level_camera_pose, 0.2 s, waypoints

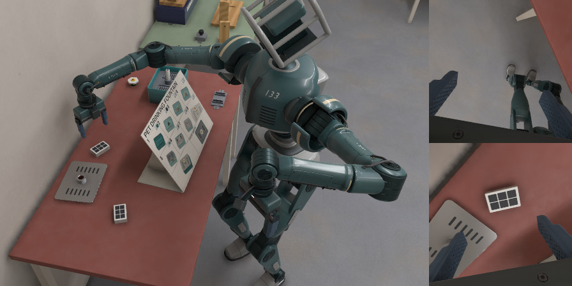R -447 1128 1238, 2 100 -1, 66 -1 75, 95. L 137 927 674, 0 100 0, -56 0 83, 110. Base. Camera 1268, 2 70 72, 100 -3 0
R388782559502600499566499575095 L534732419500600500444500583110 B500500500

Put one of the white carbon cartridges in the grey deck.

R388792562502600499567499574095
